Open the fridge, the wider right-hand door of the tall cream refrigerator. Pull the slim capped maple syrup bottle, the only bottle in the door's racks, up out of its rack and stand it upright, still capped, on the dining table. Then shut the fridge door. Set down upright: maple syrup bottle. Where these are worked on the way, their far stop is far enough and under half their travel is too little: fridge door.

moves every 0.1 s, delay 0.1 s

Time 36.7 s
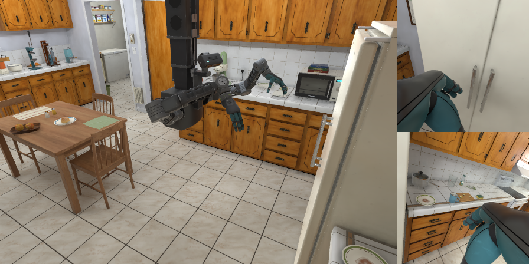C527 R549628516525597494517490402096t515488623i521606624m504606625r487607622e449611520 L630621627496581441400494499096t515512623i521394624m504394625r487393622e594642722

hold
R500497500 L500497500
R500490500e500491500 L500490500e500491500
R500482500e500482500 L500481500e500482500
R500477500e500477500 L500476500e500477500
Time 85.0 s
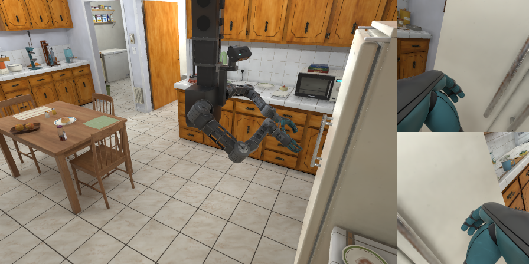C527 R657691572584554502502500400073t515503624i521591625m504591625r488591622e557678530 L664695625524564427405500469079t515500625i521407626m504407626r487406622e605652739

done
